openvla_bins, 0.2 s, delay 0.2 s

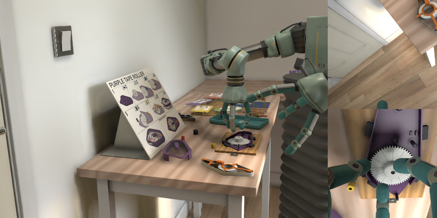R 252 62 1336, 4 97 23, 62 16 -77, 33, tips 0 -25 146, 21 12 146, -21 12 146. L 262 27 886, -68 57 46, 48 -14 87, 142, tips 0 82 147, 71 -41 147, -71 -41 147. Base. Camera 441, -4 -97 -23

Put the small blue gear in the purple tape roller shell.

114 121 161 128 143 131 67 128 128 128 129 129 128 128 128 128 128 128 128 128 128 128 255 128 128 128 128 128 128 128 128 128 128 128 128
